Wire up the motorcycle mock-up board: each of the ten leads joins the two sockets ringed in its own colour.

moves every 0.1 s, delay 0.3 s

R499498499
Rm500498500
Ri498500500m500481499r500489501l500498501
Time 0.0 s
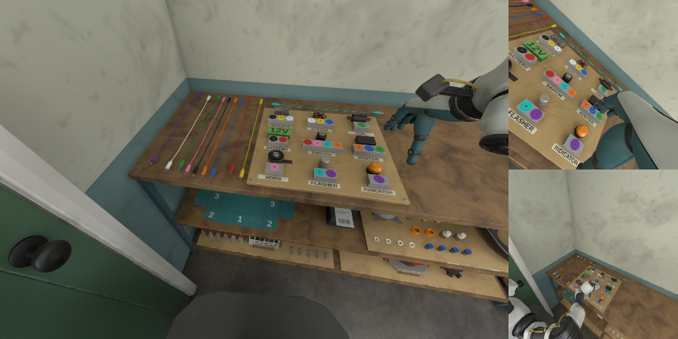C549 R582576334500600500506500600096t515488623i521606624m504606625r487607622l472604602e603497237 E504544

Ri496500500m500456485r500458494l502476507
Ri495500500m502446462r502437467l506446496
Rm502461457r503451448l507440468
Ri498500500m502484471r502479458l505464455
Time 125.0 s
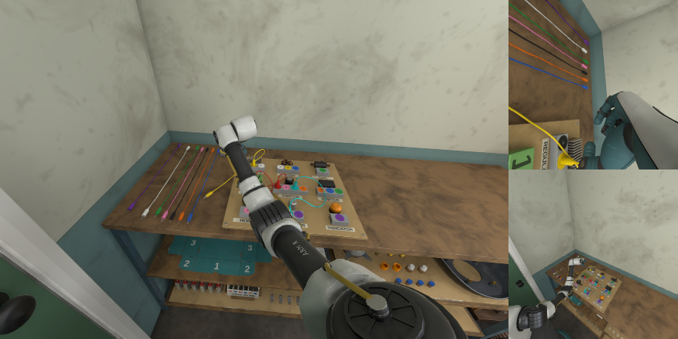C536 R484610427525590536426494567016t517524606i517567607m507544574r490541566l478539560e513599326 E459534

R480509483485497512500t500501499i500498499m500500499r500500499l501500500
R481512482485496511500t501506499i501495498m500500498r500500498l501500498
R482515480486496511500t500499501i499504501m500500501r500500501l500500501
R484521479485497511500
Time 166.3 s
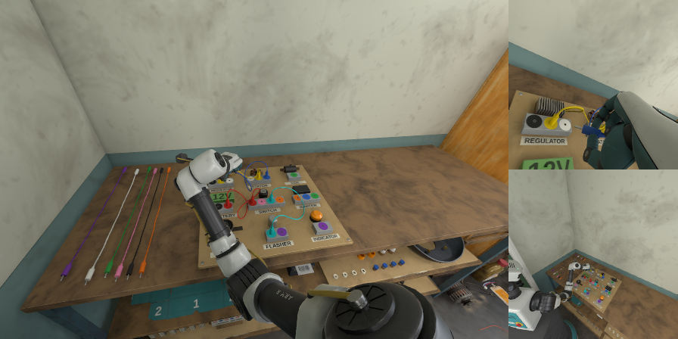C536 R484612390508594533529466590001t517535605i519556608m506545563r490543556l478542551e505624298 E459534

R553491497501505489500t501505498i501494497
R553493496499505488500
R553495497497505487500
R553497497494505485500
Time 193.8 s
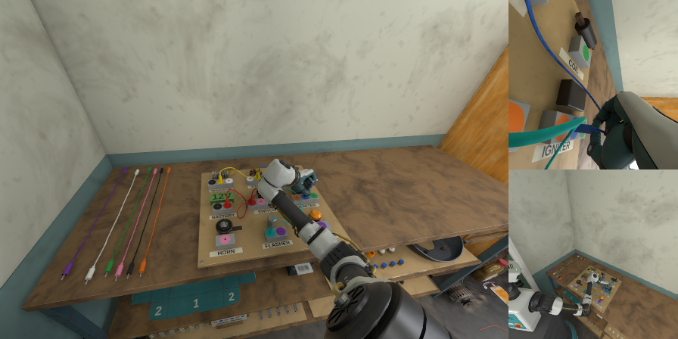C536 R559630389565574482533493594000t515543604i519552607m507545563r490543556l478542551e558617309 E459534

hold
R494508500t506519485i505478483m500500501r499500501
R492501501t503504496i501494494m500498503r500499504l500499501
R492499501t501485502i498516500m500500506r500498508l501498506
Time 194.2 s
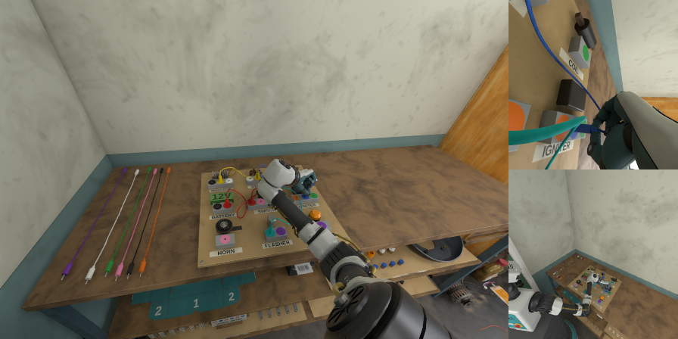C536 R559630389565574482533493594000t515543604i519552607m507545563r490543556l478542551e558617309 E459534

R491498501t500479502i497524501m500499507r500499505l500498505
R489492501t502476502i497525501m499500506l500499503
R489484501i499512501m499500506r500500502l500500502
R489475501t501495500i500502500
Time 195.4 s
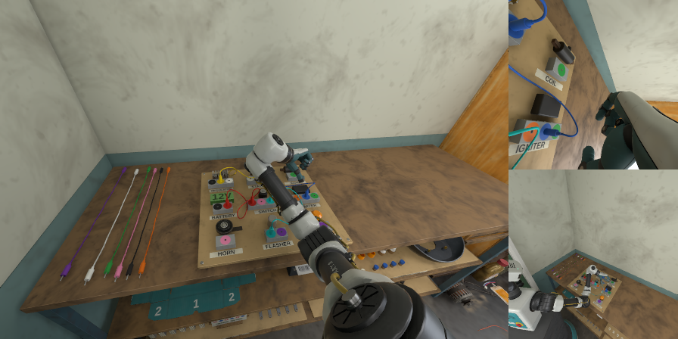C536 R550605390565573481533496594027t517518607i516576608m506544574r490540566l479539559e543610319 E459534

R500498499
R499497501500499500500t500505500i500495500
R495491514498494504500
R490485528497488509500i500495500
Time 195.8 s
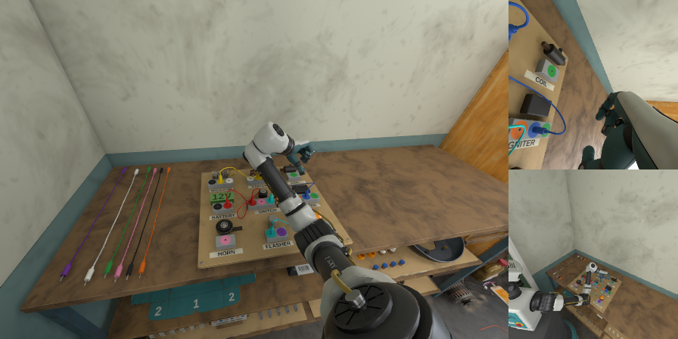C536 R550602390565573480533496594026t517518607i516576608m506544574r490540566l479539559e543610319 E459534

R486482531496486511500i501495500
R482485525495486511500
R476490518495485511500t500502500
R472494513495485512500t501503500
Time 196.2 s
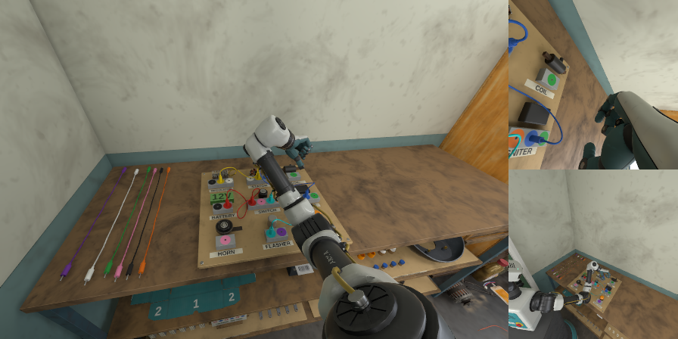C536 R547598398561578485522502598019t517523607i517570608m506544574r490540566l479539559e539603325 E459534

R468498508494486511500t501501500
R464500505494486511500t500503499i500495499m500500499r500500499
R459504502494485510500t500502500i500499500m501500500r499500500
R458505499494485510500t500504499i500496499m500500499r500500499
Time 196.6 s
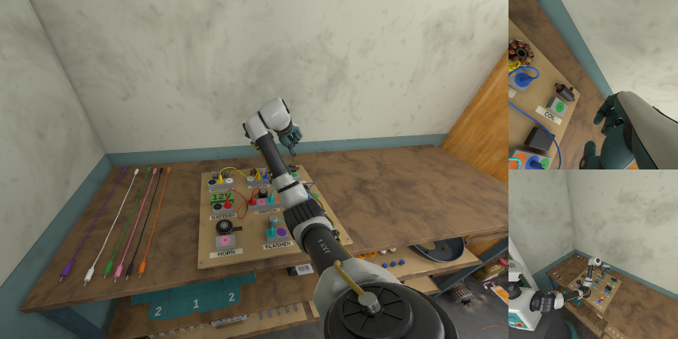C536 R536595406550586490500512599015t517526607i518567608m506544574r490540566l479539559e532597329 E459534

R456507496494485510500t500500501i500502500m500500501r500500501
R454507493494485510500t500499500
R453508490494485510500
R452508489494485510500
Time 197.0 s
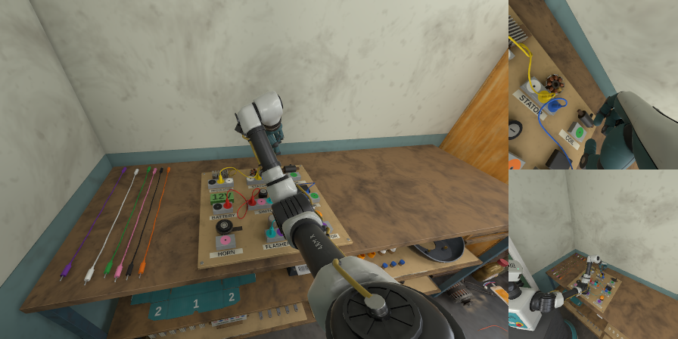C536 R518598407539592491476520595010t517529606i518564607m506544574r490540565l479539559e524596329 E459534

R452509487493485509500
R451509485493485509500
R451508483494486509500
R451508481494486509500
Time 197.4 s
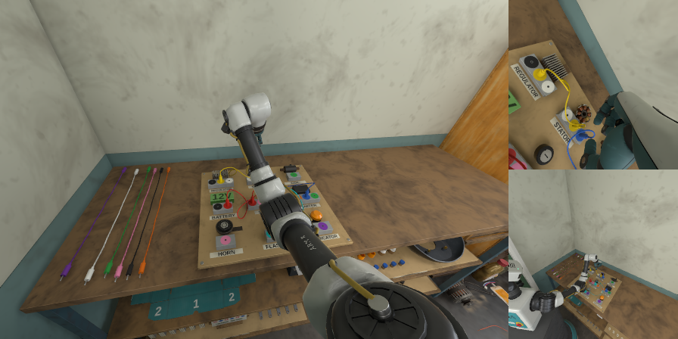C536 R498602404528595489453523585013t517527606i518567607m506544575r490540566l479539559e516596328 E459534

R453508479493485509500
R453507477493485510500
R453507475494485510500
R454507475494485509500
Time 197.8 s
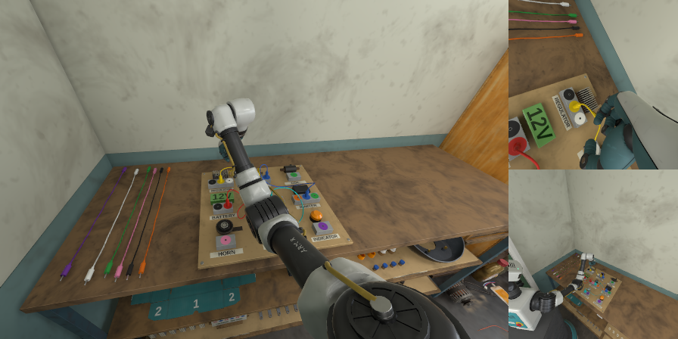C536 R476607396519597485433524570013t517527606i518567607m506544575r490540566l479539559e507596325 E459534

R454507473494485509500
R455505471494486509500
R456505469494485509500
R457505468494485510500
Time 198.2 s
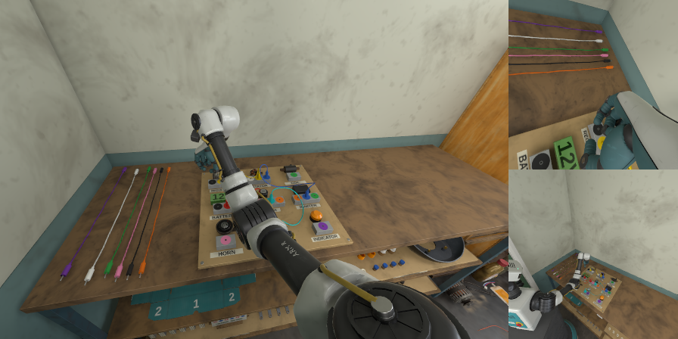C536 R456611386510597478416520551013t517527606i518567607m506544575r490540566l479539559e499597322 E459534

R458505466494485510500
R459505465494485509500
R461503464494485509500
R465502465495486509500
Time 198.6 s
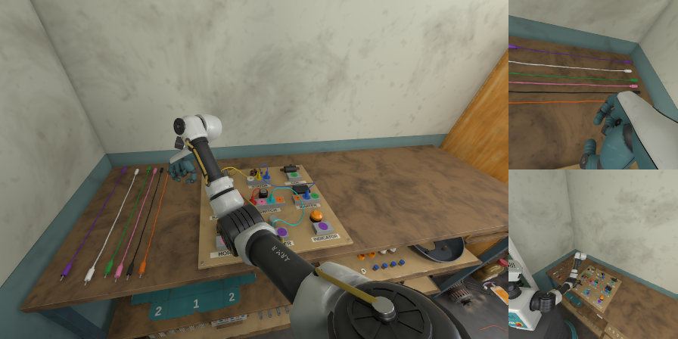C536 R437614373502596471405511530013t517527606i518567607m506544575r490540566l479539559e492598317 E459534

R478501477497491506500
hold
R500498498
hold
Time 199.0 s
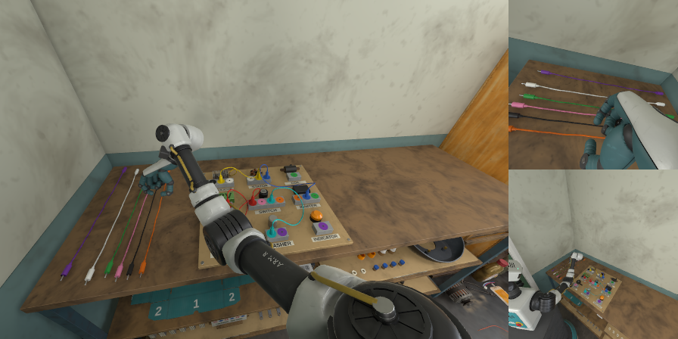C536 R421616359497593464400500508013t517527606i518567607m506544575r490540566l479539559e486597313 E459534

hold
B500500501
B497502510
B491506527
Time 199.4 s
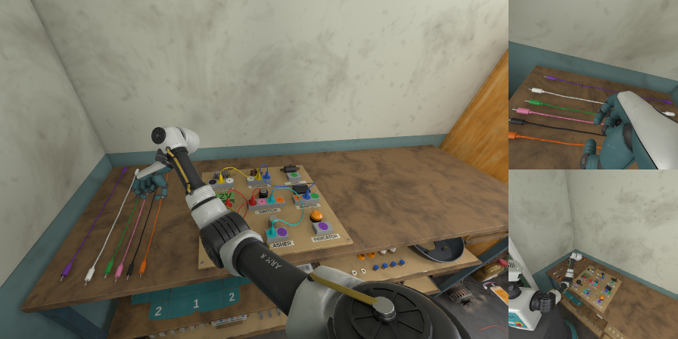C536 R421616358497593463400499507013t517527606i518567607m506544575r490540566l479539559e486598313 E459534

R500497497500500500500 B486510544
B482512555
B481512559
B482512556
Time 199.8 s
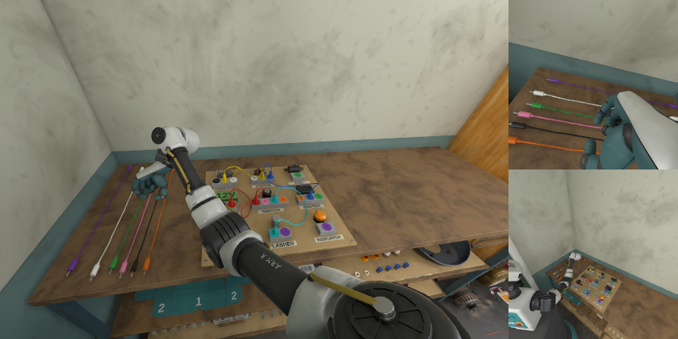C536 R420616358496593463400499508013t517527606i518567607m506544575r490540566l479539559e486598311 E459534

B485510547
B490506532
B495502514
hold
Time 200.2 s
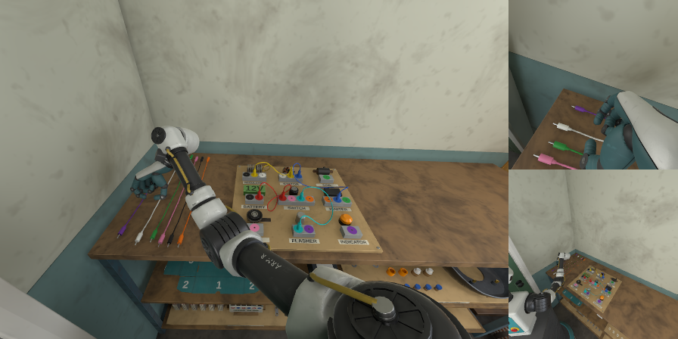C536 R421615359497593463400499507013t517527606i518567607m506544575r490540566l479539559e485598313 E459534

hold
hold
hold
hold
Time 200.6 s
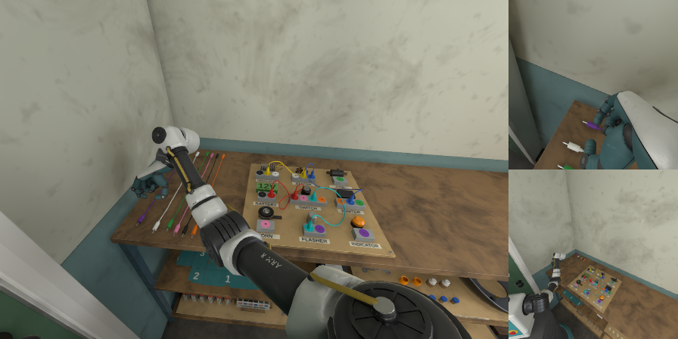C536 R421616359497593463400499508013t517527606i518567607m506544575r490540566l479539559e486597314 E459534

R493512499499504501500
R486527502497508502500
R488537501
R495536499500500501500
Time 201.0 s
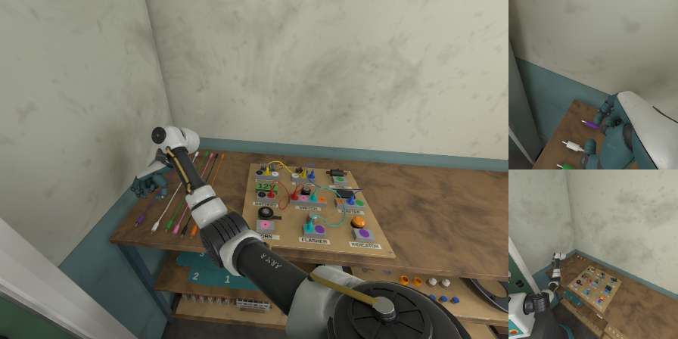C536 R420616359496593463400499508013t517527606i518567607m506544575r490540566l479539559e486598313 E459534

R504532496502495499500
R509522495503492498500
R507511496502494498500
R503503498501497499500
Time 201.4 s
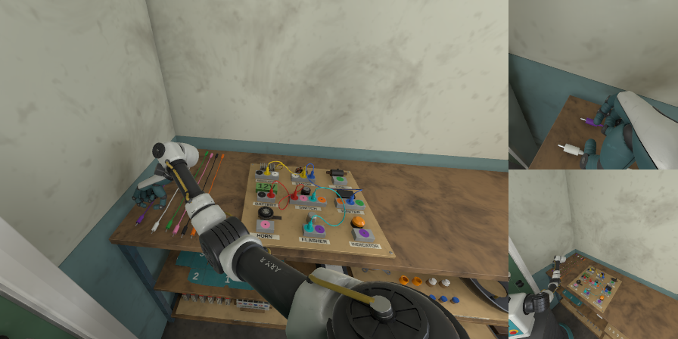C536 R417632359493592461401498513013t517527606i518567607m506544575r490540566l479539559e487601311 E459534

hold
hold
hold
hold
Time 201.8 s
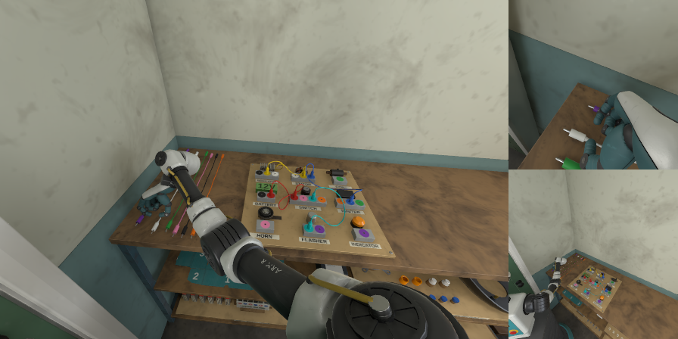C536 R419636358498593463400500505013t517527606i518567607m506544575r490540566l479539559e487601311 E459534

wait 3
R499503490500501500500
R497509483500502500500
R497513485
R498510493
R500507498
